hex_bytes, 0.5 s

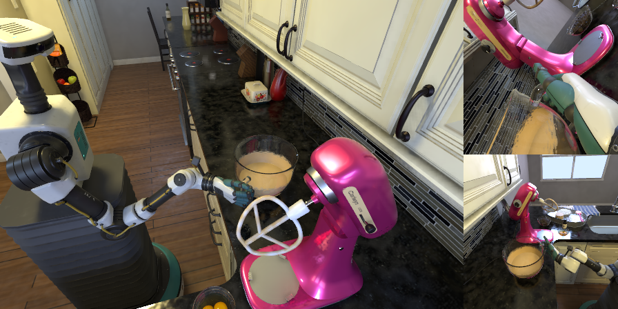R 72 600 610, 96 -11 27, 28 9 -96, 0, tips 65 96 80, 22 60 89, 5 61 94, -13 57 89, -32 65 90. Camera 730, 0 62 79, 100 0 0

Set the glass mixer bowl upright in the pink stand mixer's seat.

8008047FF800800800FFF8008008007FF7D27A680177A70F8027FB7FC8097F27ED
